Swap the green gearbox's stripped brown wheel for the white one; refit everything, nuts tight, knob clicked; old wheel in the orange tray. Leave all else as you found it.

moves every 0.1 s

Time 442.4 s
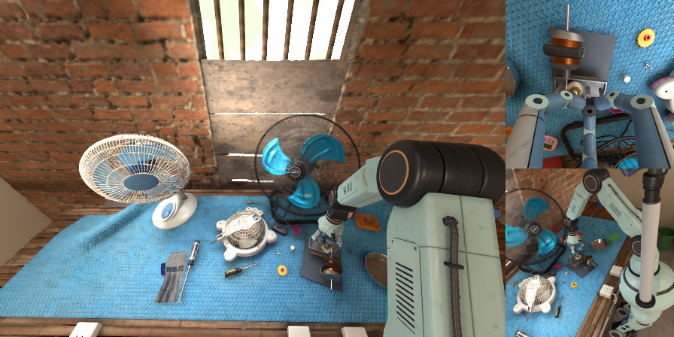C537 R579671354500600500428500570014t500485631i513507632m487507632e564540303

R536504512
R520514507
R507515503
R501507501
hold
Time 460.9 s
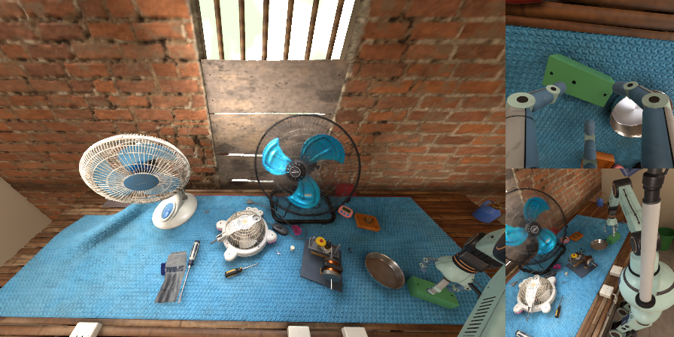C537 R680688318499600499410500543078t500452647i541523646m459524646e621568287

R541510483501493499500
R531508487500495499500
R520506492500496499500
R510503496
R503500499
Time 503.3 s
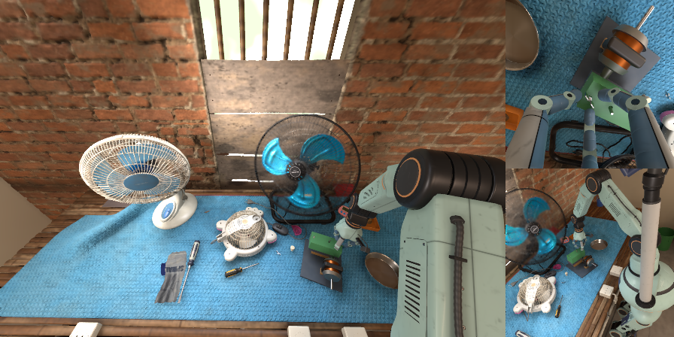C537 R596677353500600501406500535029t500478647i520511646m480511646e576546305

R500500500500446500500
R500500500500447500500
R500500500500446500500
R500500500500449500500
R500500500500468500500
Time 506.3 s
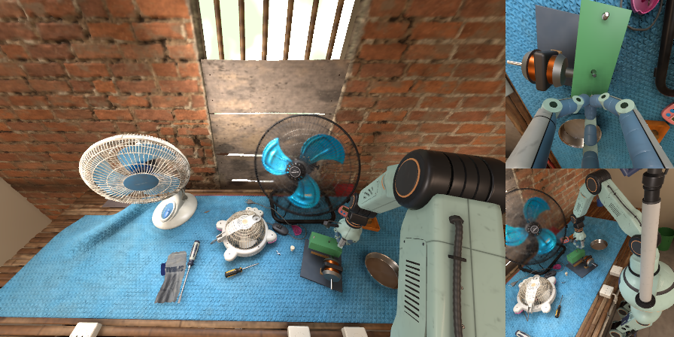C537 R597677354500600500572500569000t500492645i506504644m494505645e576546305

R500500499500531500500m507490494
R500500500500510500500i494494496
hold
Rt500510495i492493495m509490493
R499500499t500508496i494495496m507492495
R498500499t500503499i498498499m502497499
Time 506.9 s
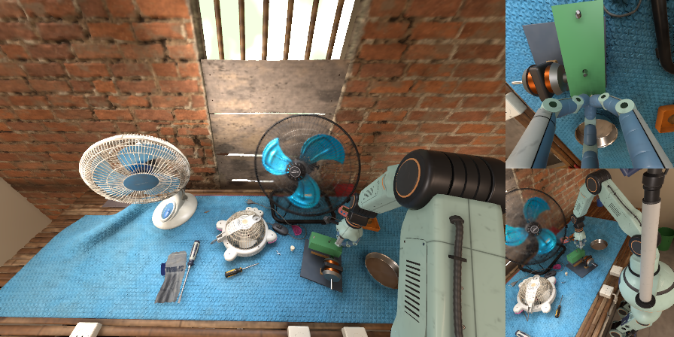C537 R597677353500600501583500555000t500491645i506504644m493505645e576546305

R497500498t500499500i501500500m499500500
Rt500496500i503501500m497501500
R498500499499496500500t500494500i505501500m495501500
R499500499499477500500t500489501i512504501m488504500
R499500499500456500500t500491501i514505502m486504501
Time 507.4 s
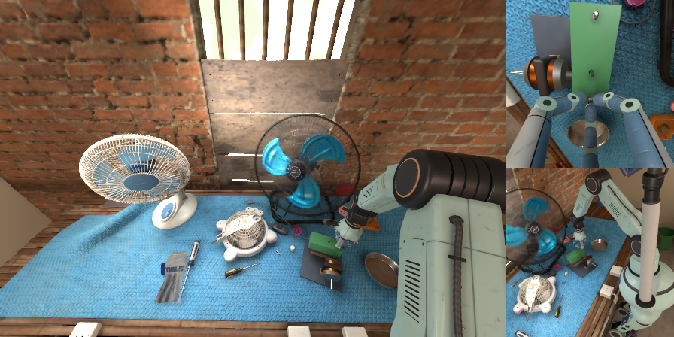C537 R596677353500600500568500574017t500483645i512510645m486509645e575546305

R499500500500448500500t500493501i515504502
R499500500500446500500i512502501m496501501
R500500500500445500500i504501501m500500501
R501500500500446500500i497500500
R500500500500446500500i495499500
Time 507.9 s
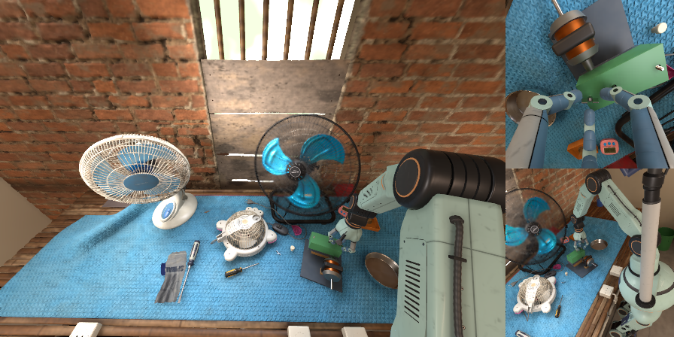C537 R596677353500600500471500596031t500478646i522513647m480511647e575546305

R500500500500446500500m501500500
R500500500500446500500i498499500
R500500500500446500500
R500500500499446500500
R500500500499447500500
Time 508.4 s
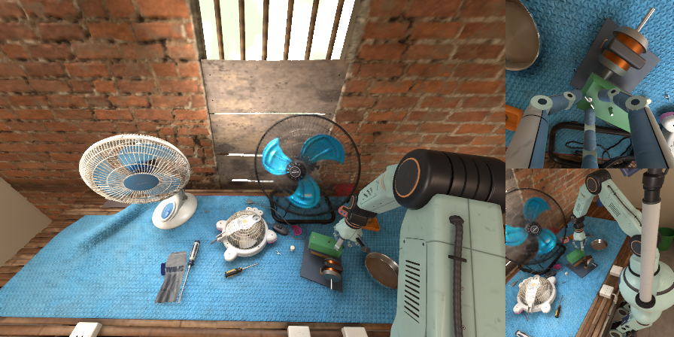C537 R596677353500600500403500524029t500478646i520511647m480511647e575546305

R500500501500446500500
R500500500500446500500
R500500500500446501500
R500500500500450501500
R500500500500469500500
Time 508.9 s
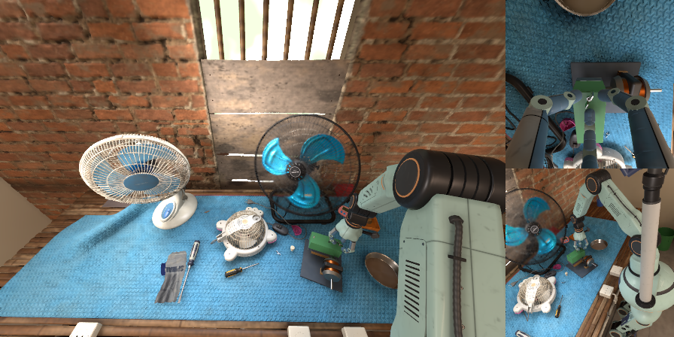C537 R596677353500600500425500434029t500478646i519511647m480511647e576546305

R500500500500490500500
hold
R500500500
Rt500505500i495497500m505497500
R499500500t500503500i498499499m502499499
R499500499501501500500t500505498i493496497m507496497
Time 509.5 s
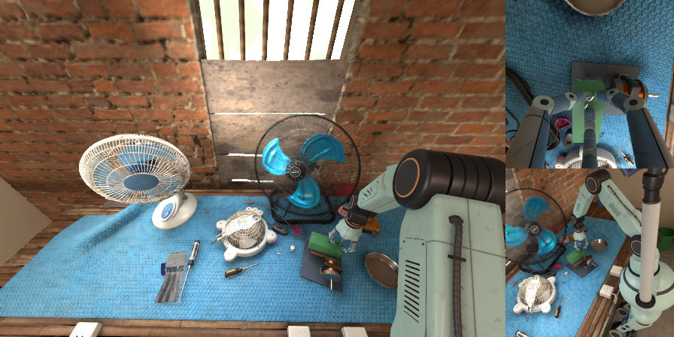C537 R596677353500600500427500431023t500481646i517510646m483510647e575546305

Rt500504500i496497500m504497500
Ri495497501m503498501
Ri499499501m502499501
R500500500500504500500t500503501i497498501m504498501
R499500500500523500500t500504500i497498500m504498500
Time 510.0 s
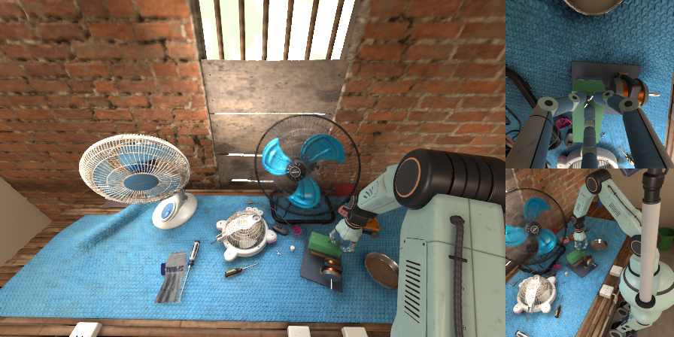C537 R596677353500600501425500433013t500486646i512507646m487507647e575546305

R499500500500543500500t500504498i494496497m506497497
R500500501499551500500t500510495i487493492m513492492
R500501501499554500500t500513494i484491490m517489489
R501500501500554500500m513490491
R501500501500555499500t500510495
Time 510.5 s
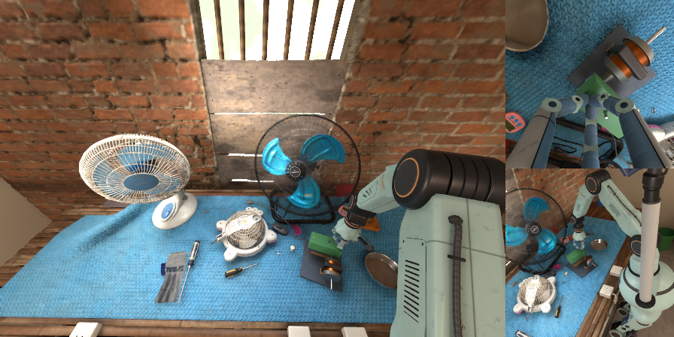C537 R596677353500600500402500521000t500491645i506503644m494506644e575546305

R501500501500554500500
R501500500500555500500i489493493m511491493
R501500500500554500500t500508495i489494494m510491493
R501500500500554500500t500508496i490494494
R501500500500554500500m509491493
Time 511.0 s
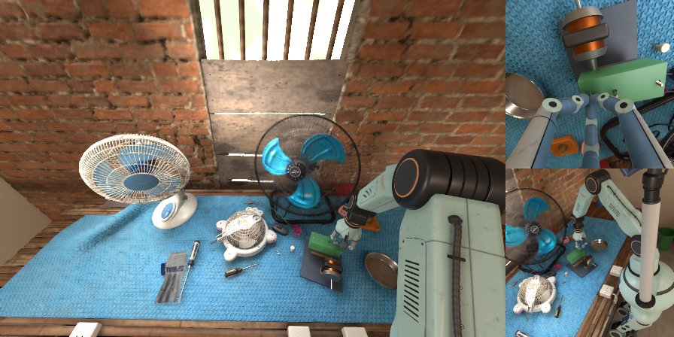C537 R596677354500600500468500595000t500491645i506503644m495506645e575546306

R501500499500554500500t500507496m509492494
R501500499500554500500t500507496i491495494m508492494
R501500499500554500500i491495495m507493495
R500500499500555500500t500506497i492496495
R500500498500550500500
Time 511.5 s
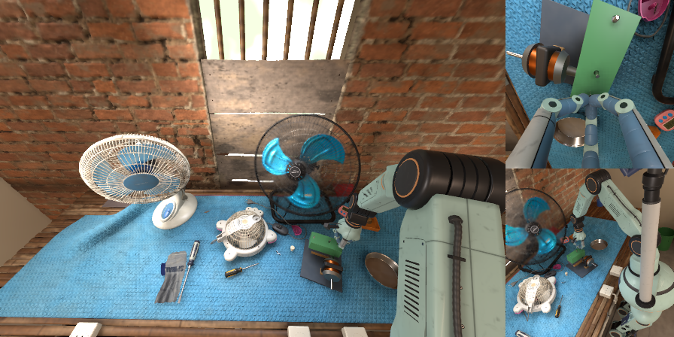C537 R597677354500600500565500576000t500491645i506503644m494506645e576546306

R500500499500531500500
R499500499500511500500i491495495
R499500499500502500500
hold
Rt500505497i493496496m506494496
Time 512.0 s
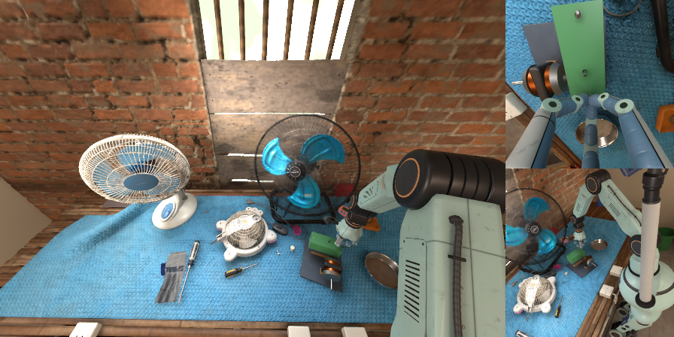C537 R597677353500600500584500555001t500491645i506503644m494507645e576546305

Rt500502499i498499499m502498499
R498500498t500499500i501501500m499501500
Rt500497500i503502500m497501500
R498500499500496500500t500494500i504502500m495501500
R499500499500476500500t500489501i512505501m488503501
R499500499500456500500i514506502m485503501
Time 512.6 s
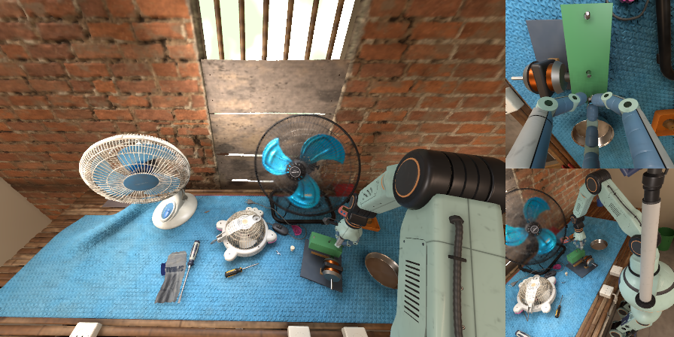C537 R596677353500600500574500567013t500484646i511508645m490510645e575546305

R500500500500448500500t500494501i514506502m485503501
R500500501500445500500i510504501m495501500
R500500500500446500500t500499500i502501500
R500500500500446500500t500499500i497499500m503499500
R500500500500445500500
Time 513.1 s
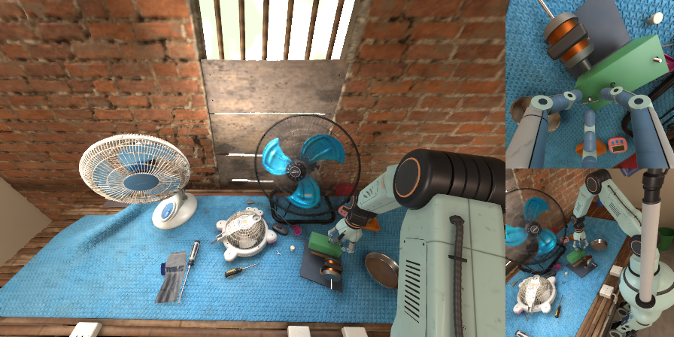C537 R596677353500600501482499598032t500478646i522513646m479512646e575546305

R500500500499445500500i497498500
R500500500499446500500
R500500500500445500500
R500500500501447500500
R500500500500447500500
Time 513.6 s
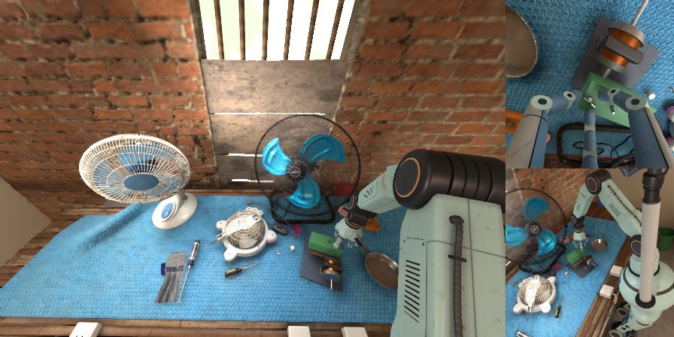C537 R596677353500600500406500534029t500478647i520511646m481511646e576546305

R500500500500447500500
R500500500500445500500
R500500500500445500500
R500500500500449500500
R500500500500469500500
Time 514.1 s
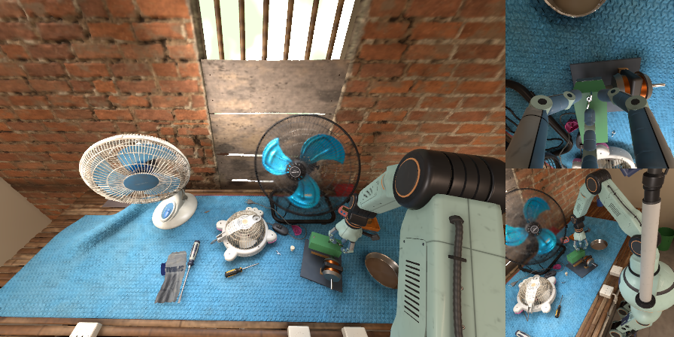C537 R596677353500600500422500438029t500478647i520511646m481511646e576546305

hold
hold
hold
R499500500500495500500t500511500i490495500m509495500
R499500499500490500500
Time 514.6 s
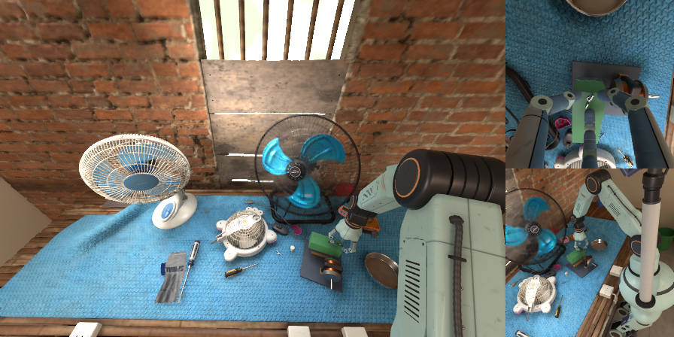C537 R596677353500600500428500431028t500478647i519511646m481511646e575546305

R499500499500493500500t500506500i495497500m505497500
R500500500500497500500t500504498i494496497m506497497
R500500500t500502500i498498500m503498500
R500500500500504500500t500504498i495497497m504497498
R500500500500524500500t500508496i490494494m509495495
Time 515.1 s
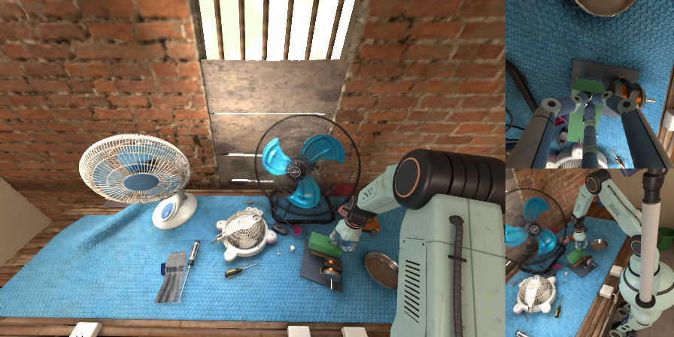C537 R596677353500600500434500425007t500489646i510506646m490506646e575546305

R499500501500545500500t500511494i485491490m513492491
R500500501500553500500i489493494m512491492
R500500501500556500500t500510495i492495495m509491493
R500500501500557500500i492495495m510492493
R500500501500556500500t500510495
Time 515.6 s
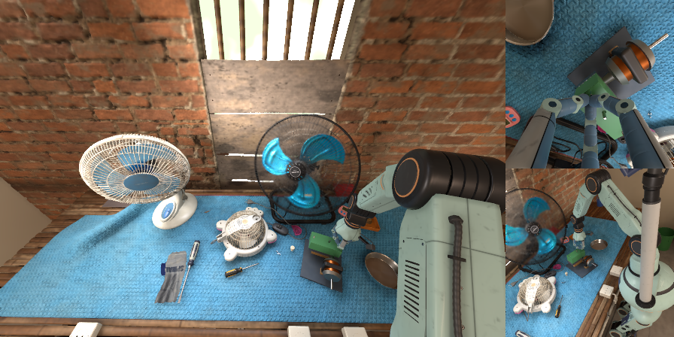C537 R596677353500600500401500513000t500491645i505503643m494505644e575546305

R501500501500556500500
R501500500500555500500
R501500500500557500500
R501501500500556500500
R500501500500556500500
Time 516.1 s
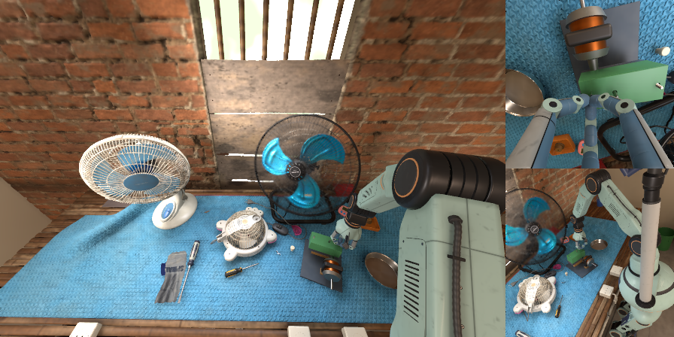C537 R596677354500600500463500593000t500492645i506504643m494506644e575546306

R500500500500556500500
R501500500500556500500
R500501499500557500500
R500500499500556500500i490494494
R500500499500551500500
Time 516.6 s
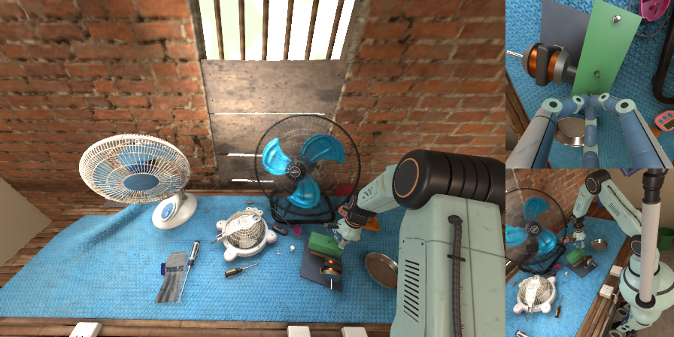C537 R596677354500600500556500583000t500492645i505504643m494506644e576546306

R500501500500531500500
R500500500500511500500
R499500500
Rt500508496i492494495m508493495
Rt500504498i495497497m504496497
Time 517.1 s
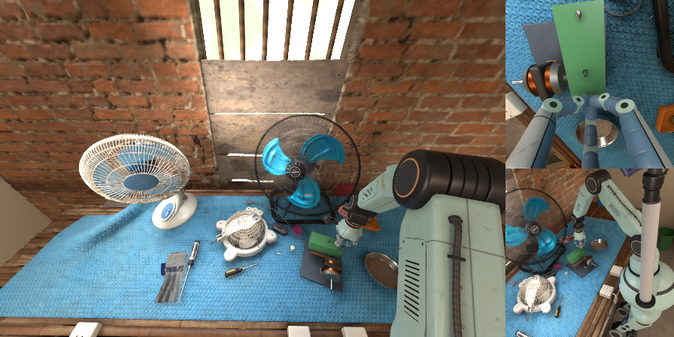C537 R597677353500600500583500555000t500492645i506504644m494506644e576546306

Rt500501499i498499499m502498499
R498500499t500499500i501500500m499500500
Rt500497500i503501500m498501500
R498500499500496500500t500495500i504502500m496501500
R499500499500477501500t500489501i512505501m488504501
R500500500500456501500t500490501i514505502m485504502
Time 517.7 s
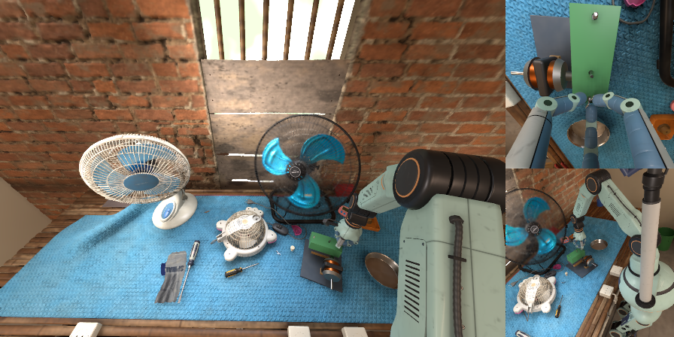C537 R596677353500600500567500574016t500483646i512509644m487510645e576546305

R500500500500447500500t500492501i515505503m486504502
R500500500500446500500i512503502m496501501
R500500500500445500500i503501502
R500500500500446500500i498499500m503499500
R500500500500446500500i495498500
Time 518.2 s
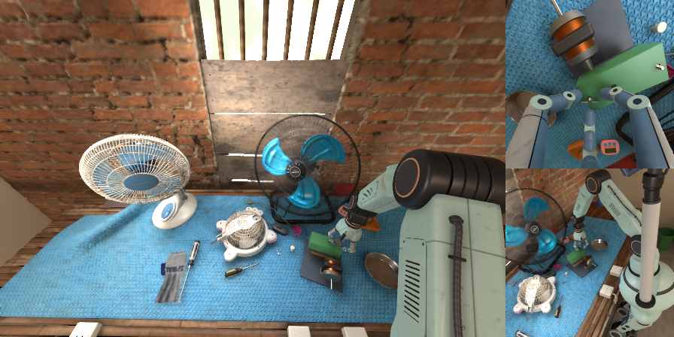C537 R596677353500600500471500596031t500478646i522512647m480512646e575546305

R500500500500445500500
R500500501500446500500
R500500500500446500500i499500500
R500500500500446500500
R500500500500446500500
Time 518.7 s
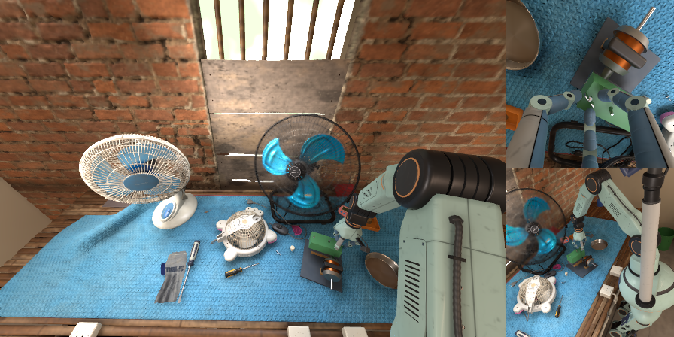C537 R596677353500600500406500534029t500478646i519511647m481511646e575546305

R500500500500446500500
R500500500500446500500
R500500500500446500500
R500500500500450500500
R500500500500469500500
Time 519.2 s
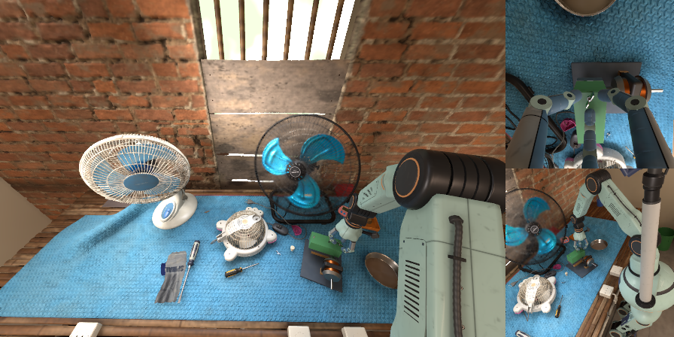C537 R596677353500600500425500434029t500478646i519511647m481511646e575546305

R500500500500490500500
hold
R500500500500500500500
hold
Rt500504501i496497500m503498501
R500501499500501500500
R500501497500502500500t500505500i495497500m504498500
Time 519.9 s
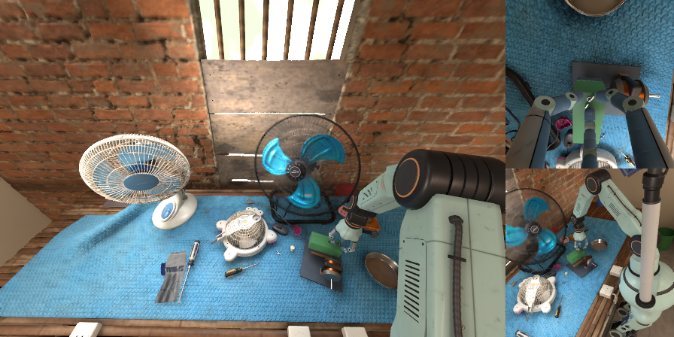C537 R596677353500600500427500432022t500481647i516509647m483510647e575546305

R500501496500503500500t500505500i495497500m505497500
R501500497500503500500t500505498i494497497m506496497
R501500498500502500500t500515493i482490489m518489489
R500500498500505500500t500505498i494497497m506496497
R499500499500524500500t500510495i488493493m512493493
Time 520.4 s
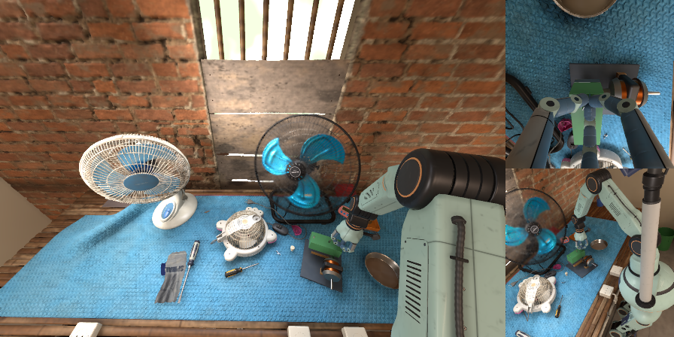C537 R596677352500600500420500440002t500489645i506504643m493504643e576545305

R497500499500544500500t500512494i488493493m512493493
R496500500500553500500t500509495i490494494m509494494
R497500501500555500500t500508496i492496496m508495496
R497500501500555500500t500503499i499500500m501499500
R497500502500553501500t500502499m500499500
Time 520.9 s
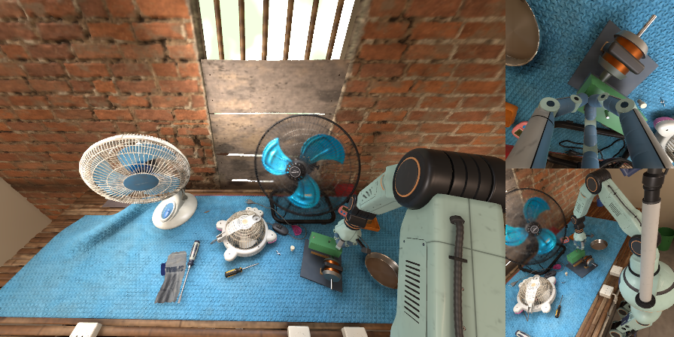C537 R595677352500600500404500527001t500489645i506502643m494505643e575545305

R498501502499545501500i500501500
R498501502499538500500t500502499i501502501m498500501
R498501501500535500500
R498501501500534500500t500504499i499500500m498499501
R499501502500535500500t500505498i498499499m499498500
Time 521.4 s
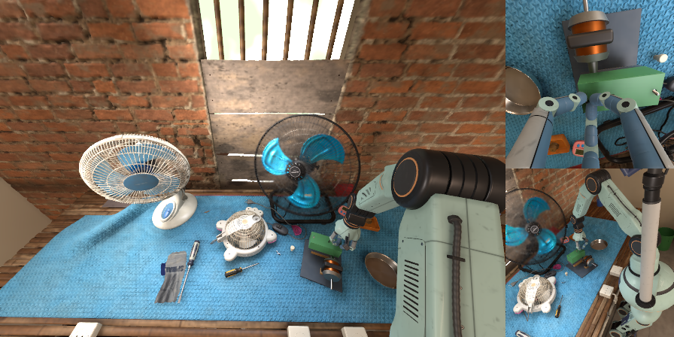C537 R595677353500600500454500589005t500486646i508504644m494506643e575546306

R499501502500534500500
R499501502500535500500t500504498i499500499m497498500
R499501502500533500500i499501500m496498501
R498501502500525500500i500501500
R498501502500516500500t500506498i497500499m498496501
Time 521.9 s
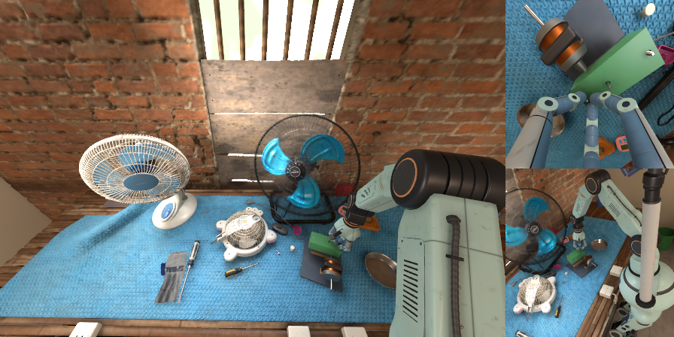C537 R595677354500600500507500600006t500485646i509504644m495507643e574546306

R498501502500513501500t500508496i495498497m500495499
R499500500500496500500t500508497i494498497
hold
hold
hold
hold
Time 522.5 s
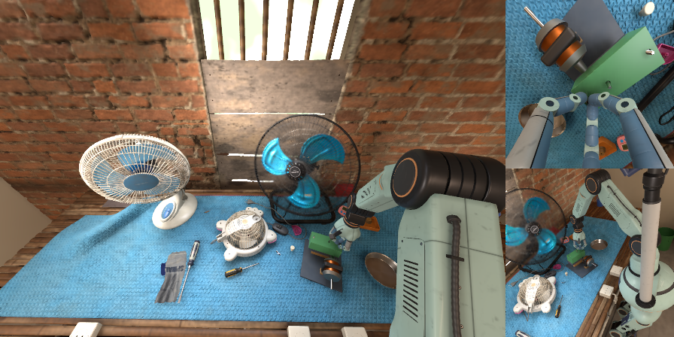C537 R595677354500600500506500600004t500486646i507502643m495508643e575546306

R498501501500490500500t500506497i497500499m500496499
R497501501500481501500t500500499i503503501m495499501
R497501501501481501500t500494500i510507503m488503503
R498501501501485500500t500491500i512509503m487504503
R499500500500491500500t500492500m487505503
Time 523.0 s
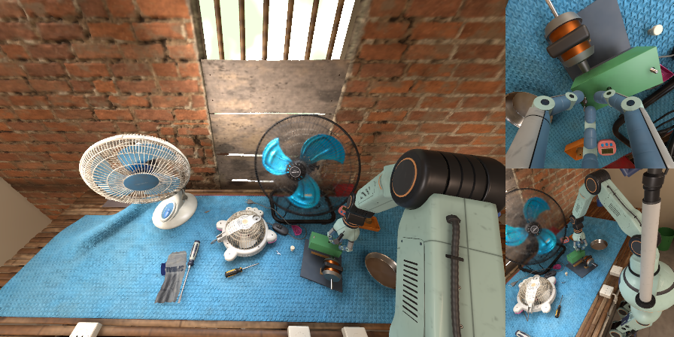C537 R594677354500600501479499598021t500480646i515508645m484510646e575546306

Rm493503501
Rt500499500i505503501m498501500
Ri505503502
R500499501i506503502
R500493501i506504502
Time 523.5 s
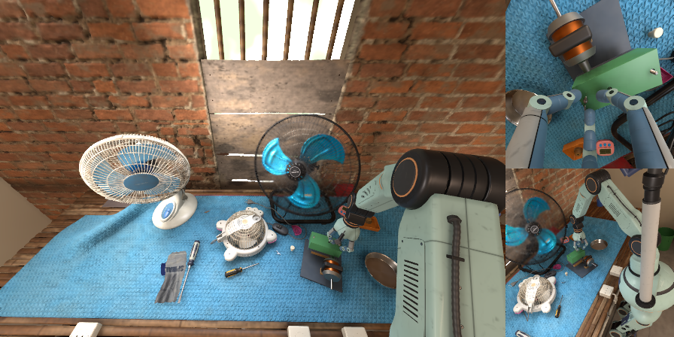C537 R594677354500600500478500598028t500477646i518510646m480511646e575546306

R498485500500498500500i506504502
R491477500500491500500i502501500
R481474501500482500500i498499499
R468485503500470500500
R458498504500460500500
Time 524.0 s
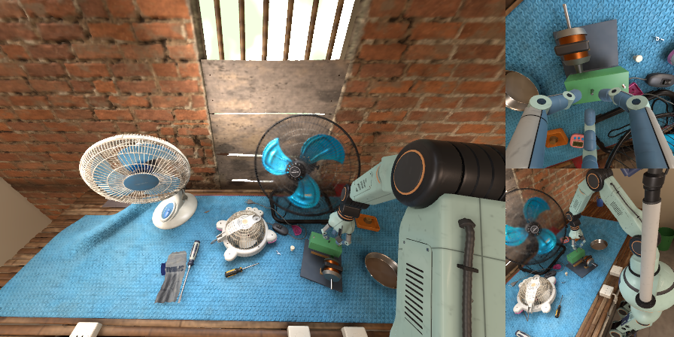C537 R586667355500600501452499588030t500477646i521512646m480511646e569539301

R454505504500455500500
R454506503500455500500
R454505503500456500500
R454505503500455500500
R454505503500454500500
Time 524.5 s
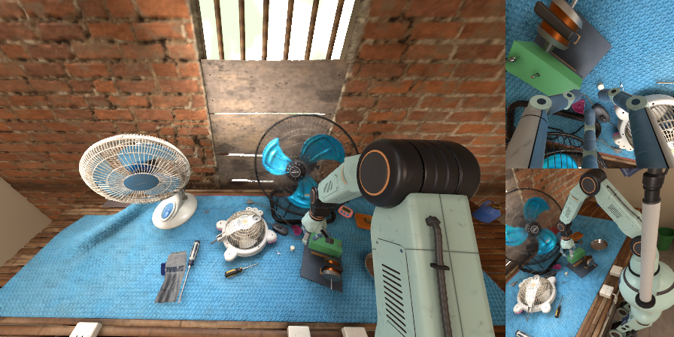C537 R558670357501600500401501511030t500477646i520512646m480511646e556539303

R454506504500455501500
R454510504500456501500
R455516503500456500500
R461527503500463500500
R469540501500471501500
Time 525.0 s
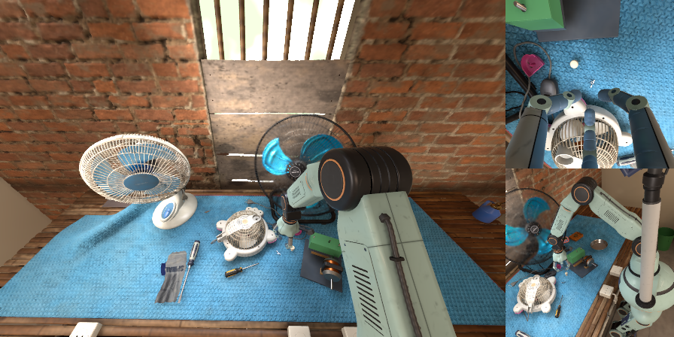C537 R535680358501600500422500438030t500477646i520512646m480511646e543545309

R481548501500481501500
R492547500500492501500
R498539500501497500500
R500526500
R500512500
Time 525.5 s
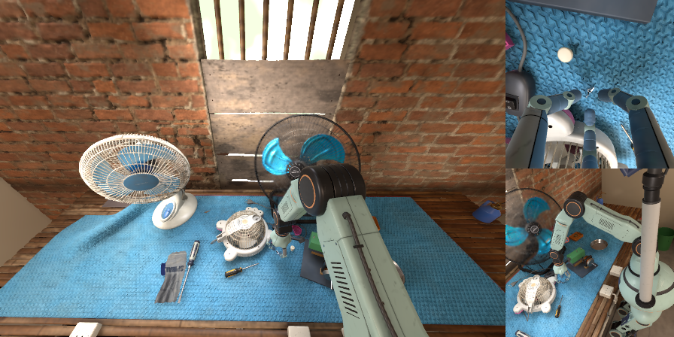C537 R531700359501600500431500428030t500477646i520512646m480511646e538561318

R501503500
hold
R500500499
hold
hold
R499505499499506501500
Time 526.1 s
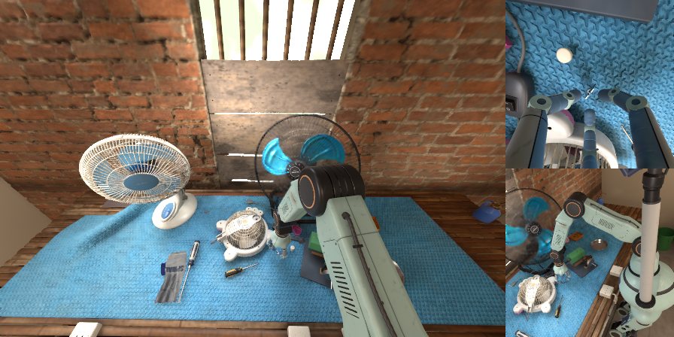C537 R531701359500600501431501428030t500477646i520512646m480511646e539562319

R499511499499511501500
R500514499500508500500
R500515500
R499510500
hold
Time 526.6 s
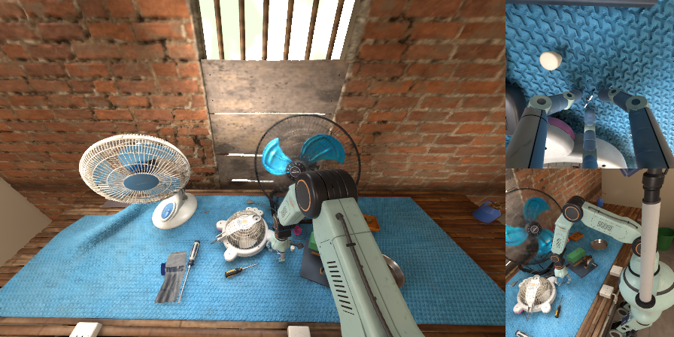C537 R530707358500600500423500436030t500477646i520512646m480511646e538567321

hold
hold
Rt500504500i496498500m504498500
hold
Rt500504500
Rt500504500i496498500m504498500
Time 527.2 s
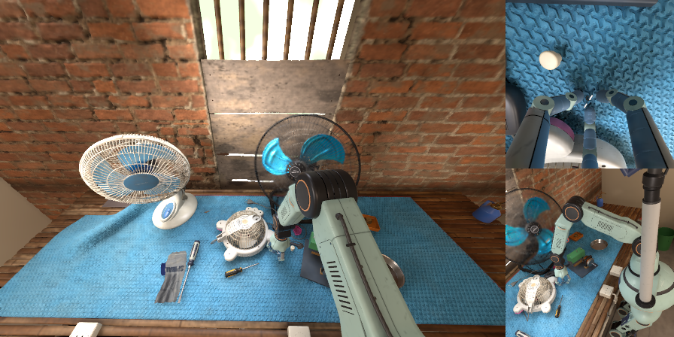C537 R530707358500600500423500436022t500481646i517510646m484510646e538567321

Rt500504500i496498500m504498500
Rt500504500i496498500m504498500
Rt500504500i496497500m504497500
Rt500504500i496497500m504497500
Rt500504500i496497500
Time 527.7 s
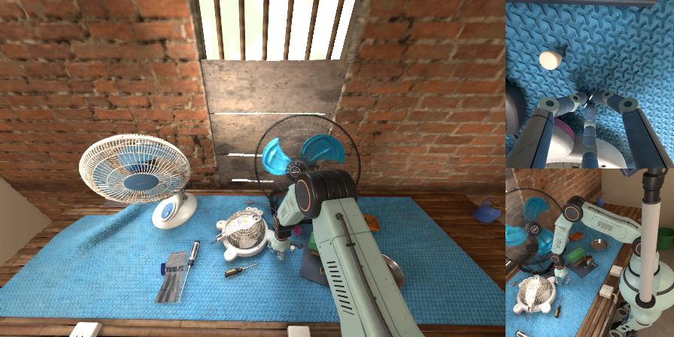C537 R530707358500600500423500436011t500486646i512507647m488507647e538567321

Rt500503499i496498498m504498498
Rt500502500i498499500m501499500
Rt500504498i494497497m506497497
Rt500508496i489494494m511493494
Rt500512493i485491490m515491490
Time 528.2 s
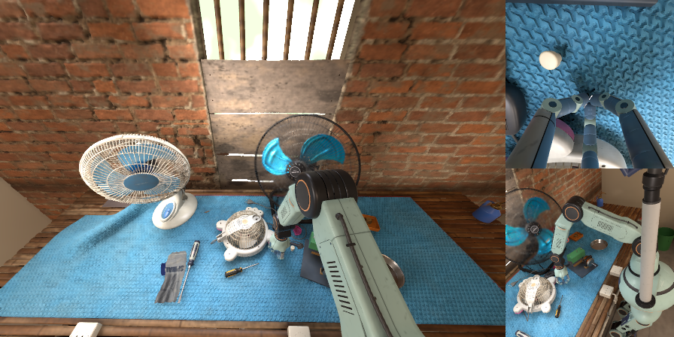C537 R530707358500600500423500436001t500490646i506504645m493505645e538567321

Rt500511494i488492491
Ri488493492m513492492
Ri488493492m513492492
hold
Rm513492491
